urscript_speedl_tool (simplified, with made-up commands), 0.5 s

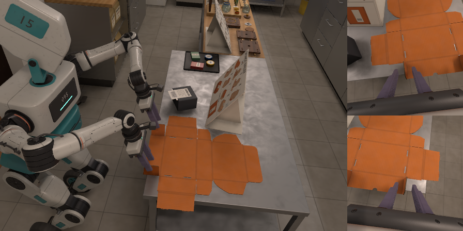R -53 933 738, 34 94 -1, -8 2 -100, 44. L -32 933 988, 34 94 -4, -8 -2 -100, 44. Base. Camera 1023, 3 67 74, 100 -5 0

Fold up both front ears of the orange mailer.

right: speedl(in_tool([-0.011, -0.005, 0.078, -0.03, 0.00, 0.00]), a=5)
right: rq_move(168)
left: speedl(in_tool([-0.010, 0.004, 0.080, 0.02, 0.00, 0.02]), a=5)
left: rq_move(167)
set_base([0.000, 0.000, 0.000])
